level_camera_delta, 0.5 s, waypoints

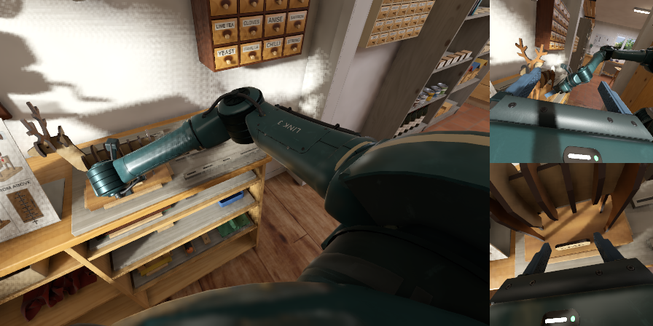R -350 460 409, -37 71 60, 86 1 51, 82. L -490 261 173, 69 -10 72, 72 -1 -69, 110. Base. Head -40 44. Camera 540, 0 69 72, 100 0 0

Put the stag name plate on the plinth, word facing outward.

R531458466500500500500 L500500500 B500500500
